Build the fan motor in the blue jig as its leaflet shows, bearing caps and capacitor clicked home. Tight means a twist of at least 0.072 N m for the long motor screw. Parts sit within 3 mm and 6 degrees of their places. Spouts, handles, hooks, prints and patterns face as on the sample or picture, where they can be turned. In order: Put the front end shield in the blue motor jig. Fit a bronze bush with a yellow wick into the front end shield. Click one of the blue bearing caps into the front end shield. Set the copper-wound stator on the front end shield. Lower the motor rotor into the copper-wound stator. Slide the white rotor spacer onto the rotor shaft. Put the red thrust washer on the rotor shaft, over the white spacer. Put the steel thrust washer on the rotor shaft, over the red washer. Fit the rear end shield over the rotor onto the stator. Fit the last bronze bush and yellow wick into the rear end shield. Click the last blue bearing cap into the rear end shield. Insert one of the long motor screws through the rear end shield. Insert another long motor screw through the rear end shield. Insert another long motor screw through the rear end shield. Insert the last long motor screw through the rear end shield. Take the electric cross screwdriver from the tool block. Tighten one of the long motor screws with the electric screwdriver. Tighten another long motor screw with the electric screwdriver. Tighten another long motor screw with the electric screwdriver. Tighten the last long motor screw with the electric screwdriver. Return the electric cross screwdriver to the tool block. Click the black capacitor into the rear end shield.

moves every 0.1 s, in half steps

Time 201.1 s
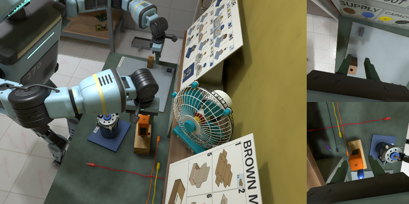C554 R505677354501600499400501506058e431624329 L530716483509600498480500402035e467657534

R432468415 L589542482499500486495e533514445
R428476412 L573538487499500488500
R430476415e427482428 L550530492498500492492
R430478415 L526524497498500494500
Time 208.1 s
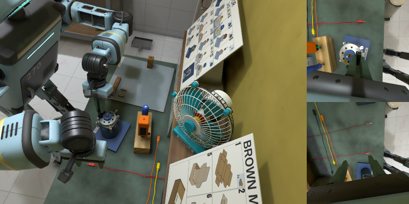C554 R468667308500600499400500506058e392621295 L464693375502596473408512537011e479649464

L502504496517500515500
L502504496515500515500
L502504496510500510500
hold
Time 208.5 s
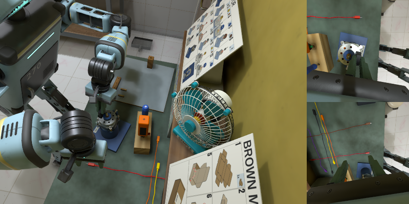C554 R468667308500600499400500506058e393621295 L465694374492598483407499538011e477649459

hold
L500512498
L500522498
L500528498
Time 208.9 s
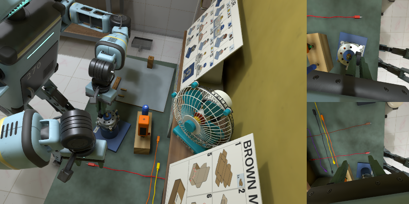C554 R468667308501600499400501506058e393621295 L465694374492598483407499538011e477649459

L500534498
L500532498
hold
hold
